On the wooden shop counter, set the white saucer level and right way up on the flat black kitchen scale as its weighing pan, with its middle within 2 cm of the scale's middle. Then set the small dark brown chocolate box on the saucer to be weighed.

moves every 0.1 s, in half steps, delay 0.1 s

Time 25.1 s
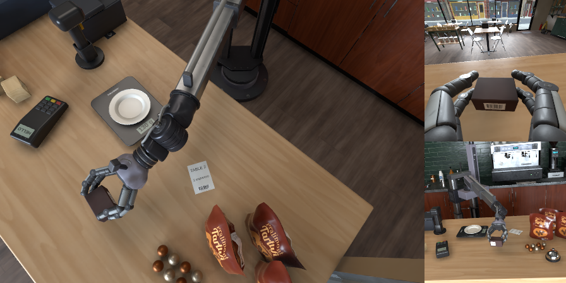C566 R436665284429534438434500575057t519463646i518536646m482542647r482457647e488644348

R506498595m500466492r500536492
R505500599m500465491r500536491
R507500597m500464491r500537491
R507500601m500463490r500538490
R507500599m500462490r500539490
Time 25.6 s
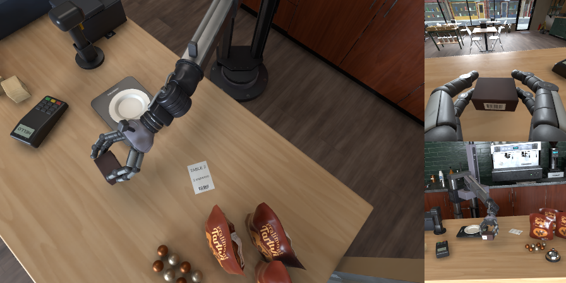C566 R438664310430534438434500575057t519463646i518536646m482542647r482457647e491644374

R505500599m500461489r500540489
R505500599r500541489
R507500601m500460488r500542488
R507500597m500459488r500543487
R507500599r500544487
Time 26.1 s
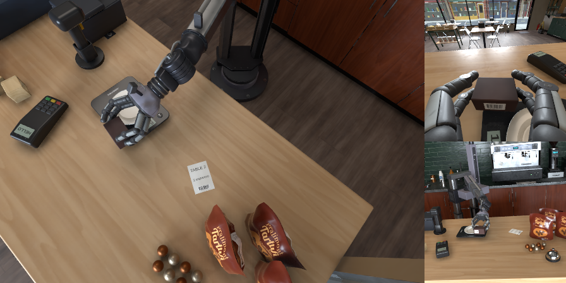C566 R440664336430534438434500575057t519463646i518536646m482542647r482458647e493644400

R506500593m500458488
R505500577
R504500556m500457487
R502500536
R501500522
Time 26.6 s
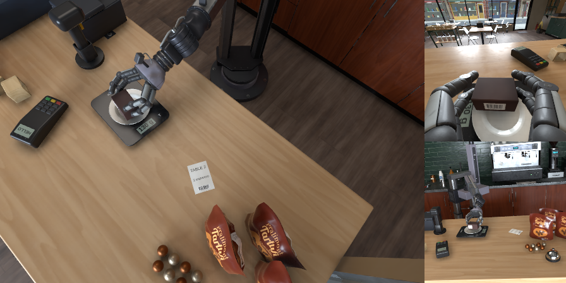C566 R441664356430534438434500575057t519463646i518536646m482542647r482458647e495644418

hold
hold
hold
R500502500
R500512500e500512498
R500526500e500526500
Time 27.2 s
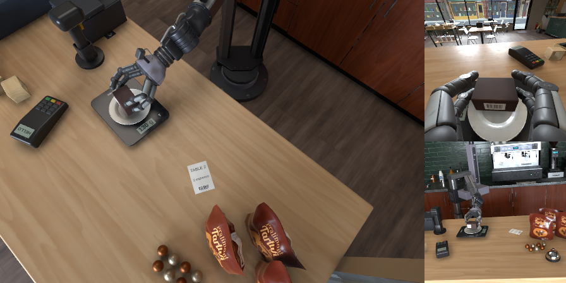C566 R441665358429534438434500575057t519463646i518536646m482542647r482458647e495644419

R500532500e502532500
R500522500e502522500
hold
hold
hold
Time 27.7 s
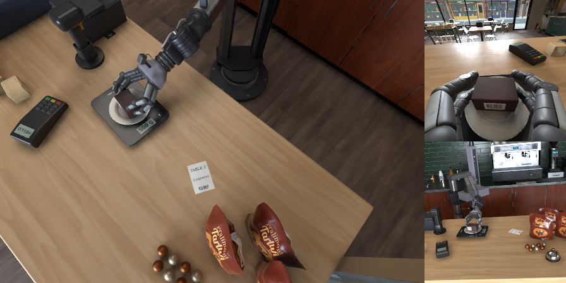C566 R441670358429534438434500575057t519463646i518536646m482542647r482458647e495649419

Rt500492501i500508501m500463491r500537491
Rt500487500i500513500m500469493r500531493
Rt500484500i500516500m500474496r500526496
Rm500476497r500524497
Ri500507500m500478498r500522498
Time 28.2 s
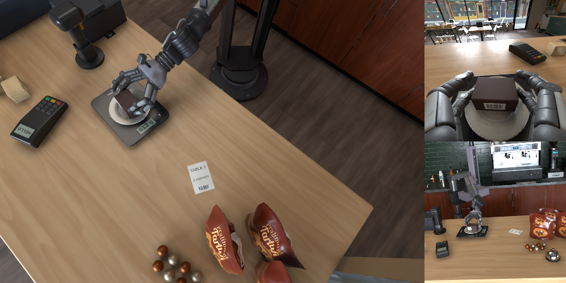C566 R441670358429534438434501575084t519450647i518549647m482543647r482457647e495649419

Rm500480498r500520498
Rm500482498r500518499
Rm500484499r500515499
Rm500486499r500513499
Rm500488499r500511500
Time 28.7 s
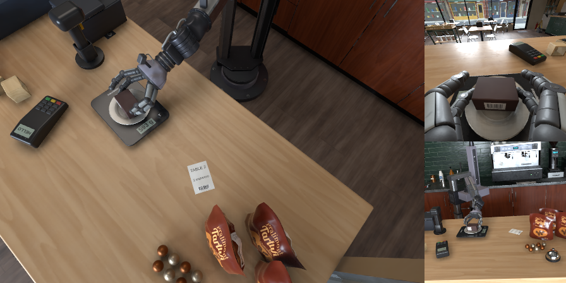C566 R441670358430534438434501575091t519446647i518554647m482543647r482457647e495649419

Rm500490499r500509500
Rm500492499r500507500
Rm500494500r500505500
Rm500496500r500503500
Rm500498500r500501500
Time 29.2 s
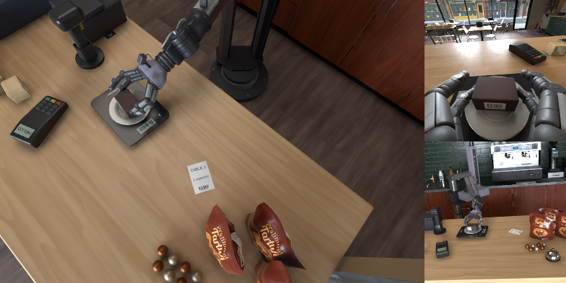C566 R441670358430534438434500575091t519446647i518554647m482544647r482457647e495649419

Rm500499500r500499500
R500500500m500502500r500497500
Rm500503500r500496500
Rm500505500r500494500
Rm500507499r500493499
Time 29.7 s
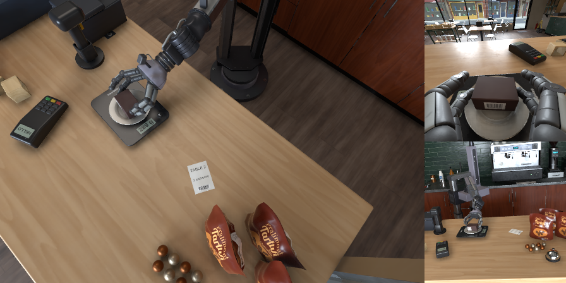C566 R441670358429534438434500575091t519446647i518554647m482546647r482453647e495649419

Rm500507499r500494499
hold
hold
hold
R506498504500502500500
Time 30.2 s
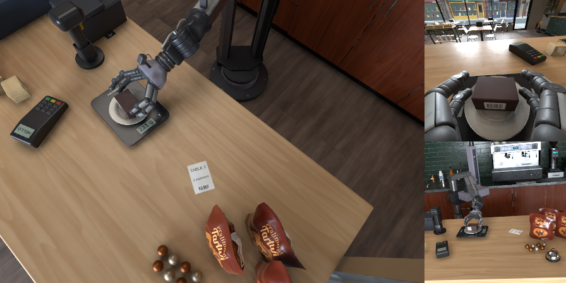C566 R441670358429534438434500575091t519446647i518554647m482553646r482447646e495649419

R513496511500502502500
R528492524498502504500
R547486539496502506500
R564480554493500508500
R578476563493500510500
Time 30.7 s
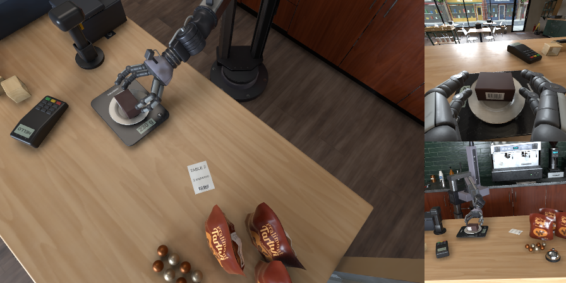C566 R448668365427530438435500576091t519446647i518554647m482553646r482446646e505649428

R574476561493500510500
R565480552493500508500
R546486537496500506500
R528490524
R515494513498500502500
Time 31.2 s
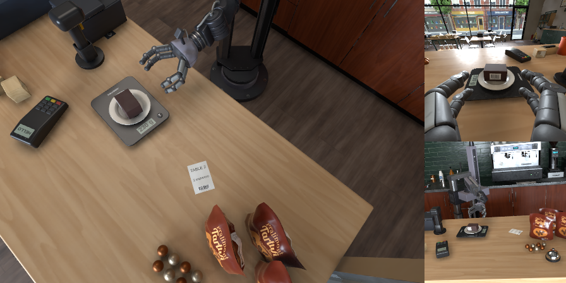C566 R464662378426522437435499576091t519446647i518554647m482553646r482446646e519649441

hold
hold
hold
R500502500
hold
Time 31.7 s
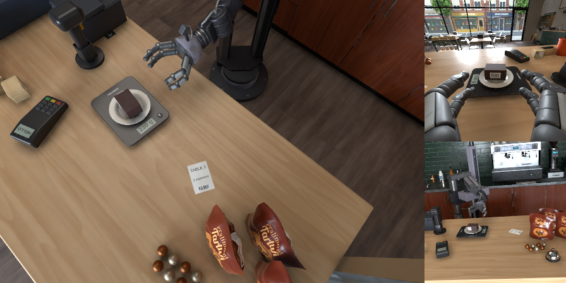C566 R465662379426521437435499576091t519446647i518554647m482553646r482446646e520649442

hold
hold
hold
hold
hold
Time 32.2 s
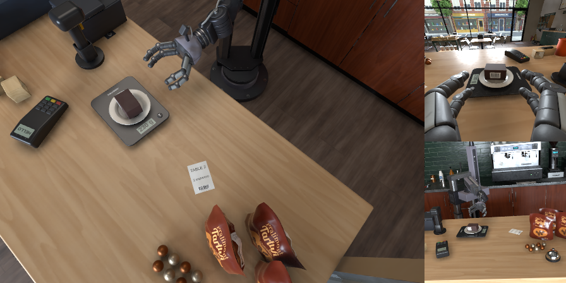C566 R466662379426521437435499576091t519446647i518554647m482553646r482446646e520649442

hold
hold
hold
hold
hold
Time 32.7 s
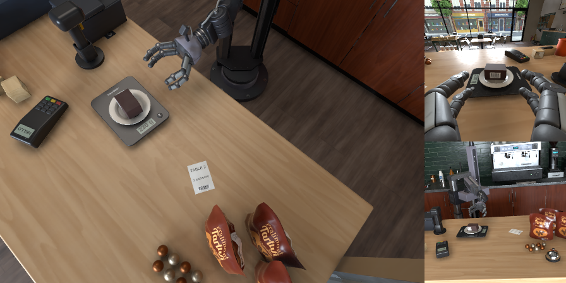C566 R466662379426521437435499576091t519446647i518554647m482553646r482446646e520649442

done
